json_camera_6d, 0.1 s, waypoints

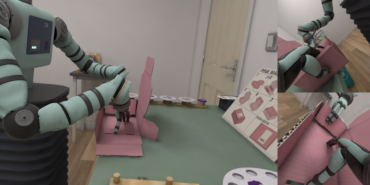R -70 136 818, -7 97 22, 22 -20 96, 81, tips 12 -24 96, 18 103 96, 3 106 95. L -108 65 959, -5 99 -11, -10 10 99, 21, tips 12 -26 103, 19 -59 105, 4 -60 105. Base. Camera 1117, 8 -97 -21
{"right": {"position": [-0.070, 0.136, 0.818], "rotation": [-0.974, -0.118, 0.194, 0.215, -0.202, 0.955], "gripper": 0.081, "thumb": [0.012, -0.024, 0.096], "index": [0.018, 0.103, 0.096], "middle": [0.003, 0.106, 0.095]}, "left": {"position": [-0.108, 0.065, 0.959], "rotation": [-0.994, -0.058, -0.094, -0.100, 0.101, 0.990], "gripper": 0.021, "thumb": [0.012, -0.026, 0.103], "index": [0.019, -0.059, 0.105], "middle": [0.004, -0.060, 0.105]}, "base": [0.000, 0.000, 0.000]}

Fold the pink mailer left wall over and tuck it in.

{"right": {"position": [-0.071, 0.142, 0.815], "rotation": [-0.972, -0.120, 0.203, 0.224, -0.189, 0.956], "gripper": 0.081, "thumb": [0.012, -0.023, 0.096], "index": [0.018, 0.102, 0.096], "middle": [0.003, 0.103, 0.097]}, "left": {"position": [-0.105, 0.065, 0.958], "rotation": [-0.995, -0.061, -0.083, -0.089, 0.104, 0.991], "gripper": 0.007, "thumb": [0.015, -0.052, 0.092], "index": [0.017, -0.036, 0.096], "middle": [0.004, -0.046, 0.099]}, "base": [0.000, 0.000, 0.000]}
